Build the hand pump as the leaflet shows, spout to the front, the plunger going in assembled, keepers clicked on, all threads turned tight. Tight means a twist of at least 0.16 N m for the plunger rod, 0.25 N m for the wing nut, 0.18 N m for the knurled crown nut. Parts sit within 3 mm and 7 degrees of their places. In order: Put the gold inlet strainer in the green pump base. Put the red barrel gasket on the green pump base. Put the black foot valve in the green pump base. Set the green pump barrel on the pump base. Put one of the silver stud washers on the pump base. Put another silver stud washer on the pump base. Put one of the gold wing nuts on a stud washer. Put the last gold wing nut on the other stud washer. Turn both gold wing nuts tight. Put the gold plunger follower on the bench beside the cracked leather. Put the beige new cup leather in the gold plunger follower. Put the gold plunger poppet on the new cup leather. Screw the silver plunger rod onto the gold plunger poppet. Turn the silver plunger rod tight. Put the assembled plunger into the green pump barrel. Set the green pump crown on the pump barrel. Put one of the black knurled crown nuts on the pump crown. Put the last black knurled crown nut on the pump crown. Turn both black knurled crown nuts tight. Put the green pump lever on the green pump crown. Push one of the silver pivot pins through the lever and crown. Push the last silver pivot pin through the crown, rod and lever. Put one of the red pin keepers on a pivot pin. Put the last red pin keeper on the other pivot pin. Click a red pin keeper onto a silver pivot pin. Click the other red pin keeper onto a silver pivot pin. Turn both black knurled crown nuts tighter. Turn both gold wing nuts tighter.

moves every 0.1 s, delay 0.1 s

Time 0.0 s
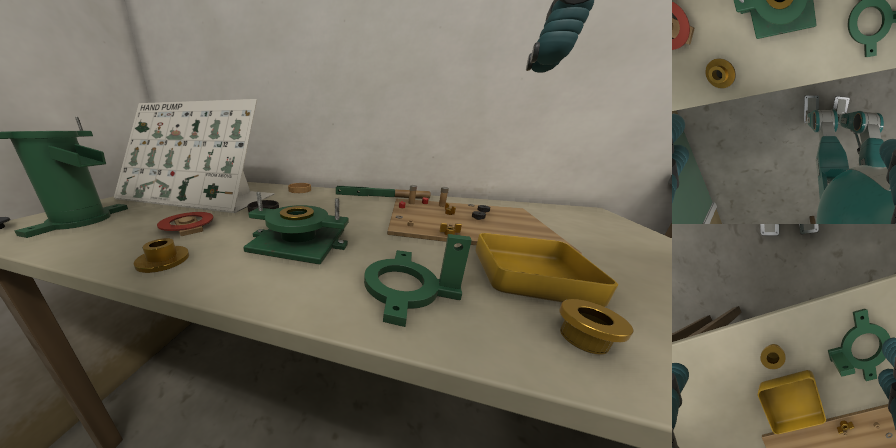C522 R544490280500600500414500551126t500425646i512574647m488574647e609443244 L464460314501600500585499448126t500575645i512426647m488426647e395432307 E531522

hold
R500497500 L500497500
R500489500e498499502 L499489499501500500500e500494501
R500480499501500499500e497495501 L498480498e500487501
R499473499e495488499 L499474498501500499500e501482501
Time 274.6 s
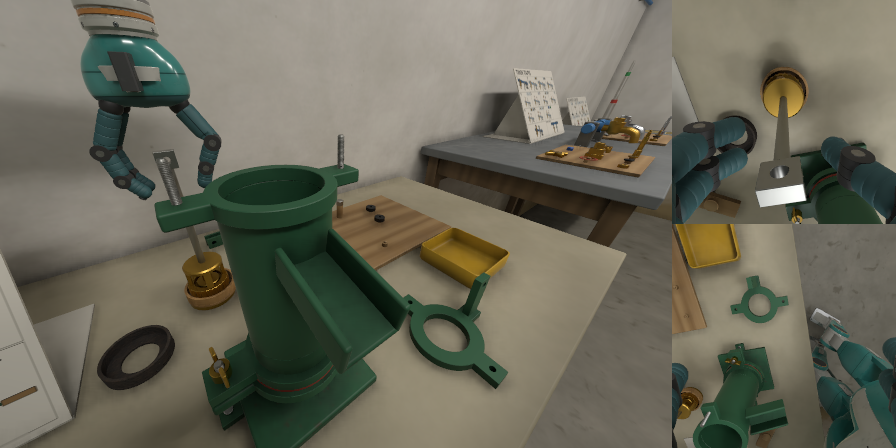C530 R549482291500600500549500413126t500425646i512574647m488574647e614445263 L448528325500600500589500546050t500534645i512466646m488467646e395453273 E500530

L500507500500447500500
L500507500500447500500e503498502
L500507500500447500500e503496501
L500506500500447500500
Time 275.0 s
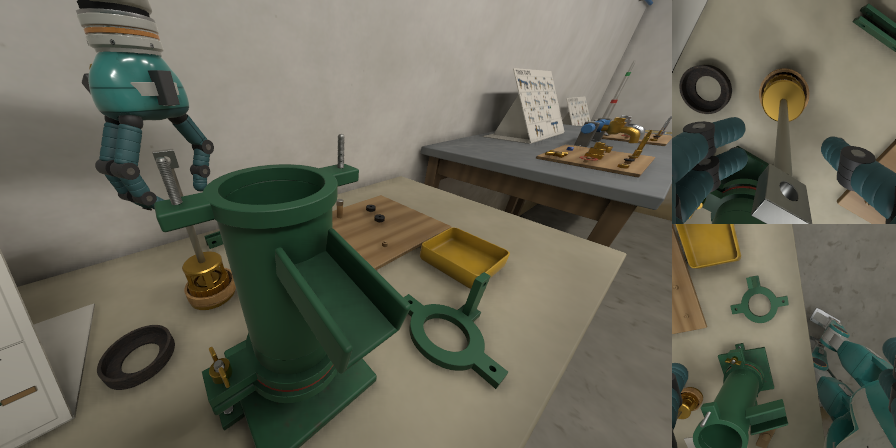C530 R549482291500600500549500413126t500425646i512574647m488574647e614445263 L448531325500600500528500596050t500534645i512466646m488467646e395453274 E500530

L500506500500447500500
L500507499500446500500
L500507500500446500500
L500506500500447500500e503497501
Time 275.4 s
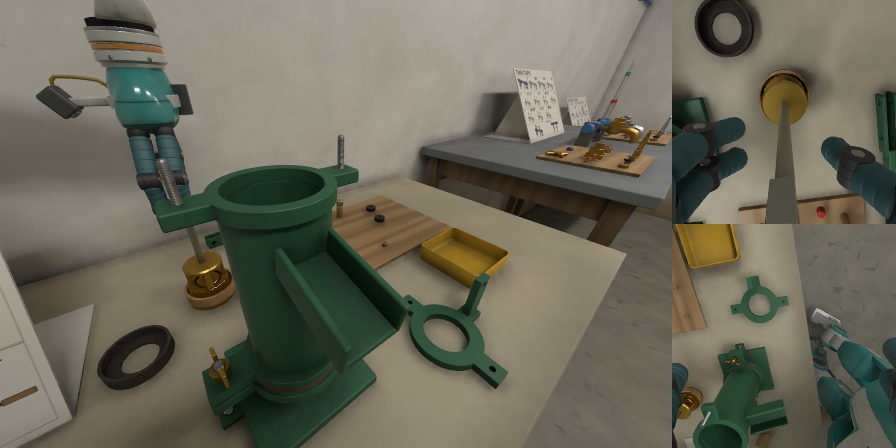C530 R549482291500600500549500413126t500425646i512574647m488574647e614445263 L448534325500600500449500586050t500534645i512466646m488467646e396453274 E500530

L500505500500447500500e503495501
L500503500501447500500
L500504500500447500500
L500502500500446500500
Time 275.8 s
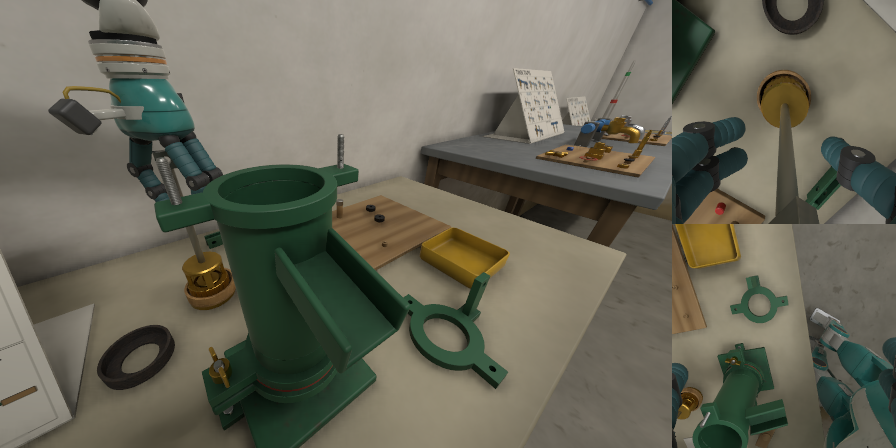C530 R549482291500600500549500413126t500425646i512574647m488574647e614445263 L448536325500600500401500513050t500534645i512466646m488467646e398451275 E500530

L500502500500452500500
L500502500500462500500
L500501500500475500500
L500500500500489500500
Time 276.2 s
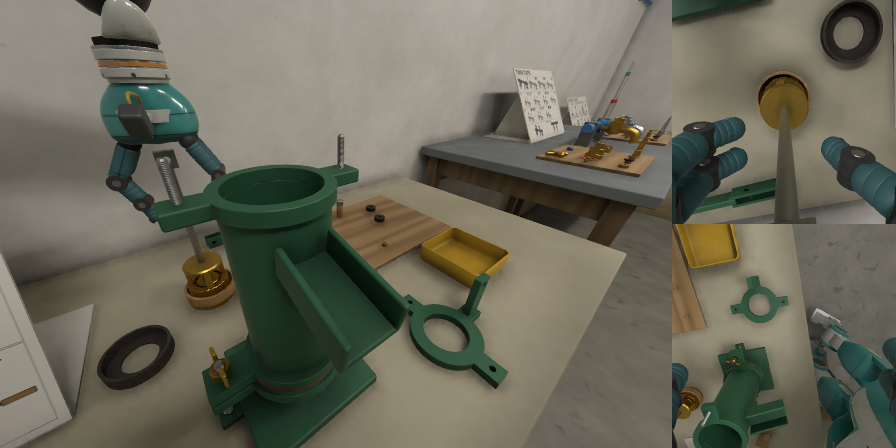C530 R549482291500600500549500413126t500425646i512574647m488574647e614445263 L448537325500600499409500459050t500534645i512466646m488467646e398451275 E500530

hold
hold
hold
L500502500
L500505500
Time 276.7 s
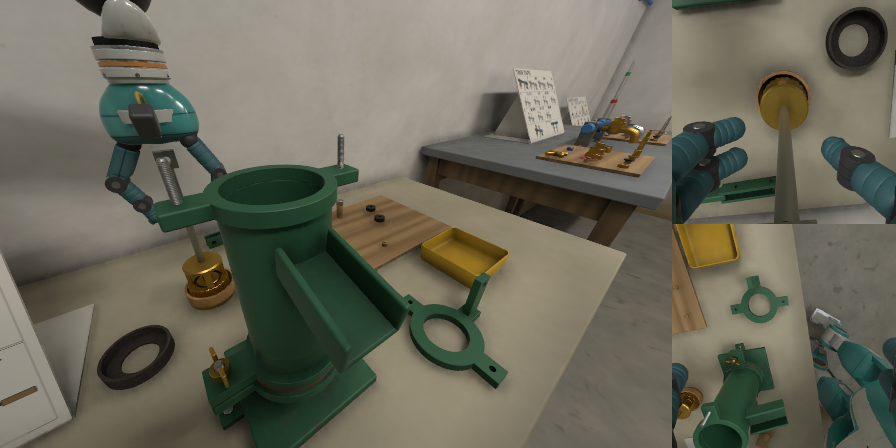C530 R549482291500600500549500413126t500425646i512574647m488574647e614445263 L448537325500600500411500454050t500534645i512466646m488467646e398451275 E500530

L500506500
L500506500
L500506499
L500506499
